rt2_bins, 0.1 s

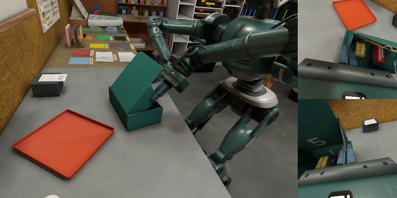R 536 -150 107, 99 0 -12, 0 -100 -3, 2. L 526 46 125, 74 1 -67, 3 -100 2, 2. Base. Camera 805 503 460, -41 -73 -54, -89 44 9

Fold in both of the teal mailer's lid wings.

0 128 128 128 128 128 128 252 128 128 128 128 128 128 254 128 128 128
